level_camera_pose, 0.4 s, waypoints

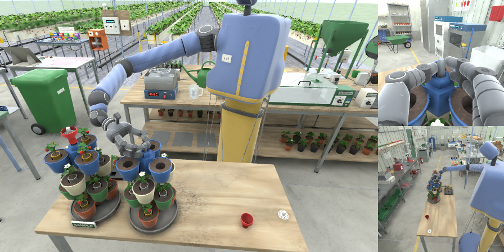R -176 489 607, 82 17 -54, -55 2 -83, 17, tips 0 -17 176, 15 16 178, -15 28 178. Base. Camera 895, 0 54 84, 100 -1 0
R456622402582517446445502417017t500500500i500500500m500500500 B500500500

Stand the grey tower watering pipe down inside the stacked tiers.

R456624402582517446445501417004t500505498i500493498m500506500
